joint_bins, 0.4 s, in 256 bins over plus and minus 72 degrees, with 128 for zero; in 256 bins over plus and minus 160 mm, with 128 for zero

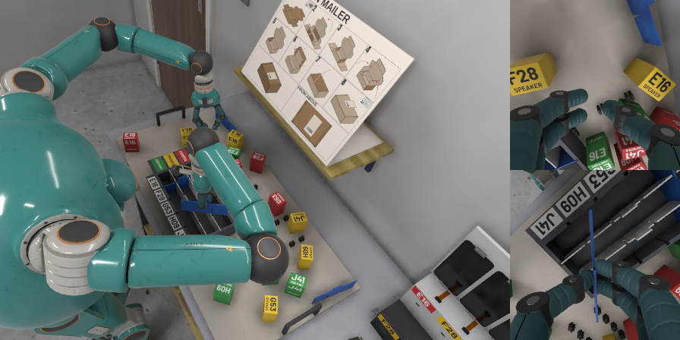R joints 85 49 -64 124 87 -94 38, 350 -77 148, 2 3 -100, 58 81 3, 0, tips 0 -8 145, 12 7 146, -12 7 146. L joints 81 64 -69 95 -88 77 19, 511 215 114, 6 -15 -99, 87 -47 12, 15, tips 0 16 145, 12 -15 146, -12 -15 147. Torso joints 471. Base. Camera 92 -623 990, 40 52 -76, 85 -51 10

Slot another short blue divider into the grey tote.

135 102 123 110 125 130 85 0 128 128 128 128 128 128 128 128 128 127 116 132 73 144 132 132 30 128 128 128 128 128 128 128 128 128 128 128 128 128
